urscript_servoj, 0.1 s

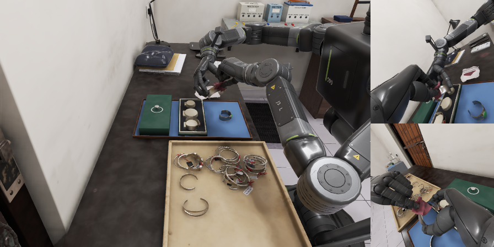R joints 86 53 -78 100 125 -48 20, 483 -79 142, -48 66 -57, 84 53 -10, 65, tips 15 7 125, 24 87 126, 6 88 125, -10 42 56, -22 42 51. L joints 71 35 -60 127 42 -50 35, 460 -51 182, 33 -47 -82, -47 67 -58, 0, tips 16 -38 125, 16 -54 126, 6 -45 63, -10 -43 56, -22 -42 51. Torso joints 185. Base. Camera 600 750 543, -2 -83 -55, -100 0 2
servoj([1.4960, 0.9231, -1.3547, 1.7384, 2.1753, -0.8404, 0.3446]) # right
rq_move(83) # right
set_thumb([0.015, 0.007, 0.125]) # right
set_index([0.024, 0.087, 0.126]) # right
set_middle([0.006, 0.088, 0.125]) # right
set_ring([-0.010, 0.042, 0.056]) # right
set_little([-0.022, 0.042, 0.051]) # right
servoj([1.2410, 0.6050, -1.0427, 2.2125, 0.7374, -0.8706, 0.6072]) # left
rq_move(255) # left
set_thumb([0.016, -0.038, 0.125]) # left
set_index([0.016, -0.054, 0.126]) # left
set_middle([0.006, -0.045, 0.063]) # left
set_ring([-0.010, -0.043, 0.056]) # left
set_little([-0.022, -0.042, 0.051]) # left
set_torso([0.185])
set_base([0.000, 0.000, 0.0000])

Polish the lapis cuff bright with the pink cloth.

servoj([1.6820, 0.9092, -1.5102, 1.7873, 1.9963, -0.8973, 0.8638]) # right
rq_move(122) # right
set_thumb([0.016, 0.025, 0.123]) # right
set_index([0.023, 0.078, 0.125]) # right
set_middle([0.006, 0.078, 0.124]) # right
set_ring([-0.010, 0.043, 0.056]) # right
set_little([-0.022, 0.042, 0.050]) # right
servoj([1.2180, 0.5733, -1.0553, 2.2147, 0.6831, -0.8857, 0.6245]) # left
set_thumb([0.017, -0.059, 0.117]) # left
set_index([0.020, -0.033, 0.117]) # left
set_ring([-0.010, -0.044, 0.056]) # left
set_little([-0.021, -0.042, 0.051]) # left
set_base([0.000, 0.000, 0.0002])
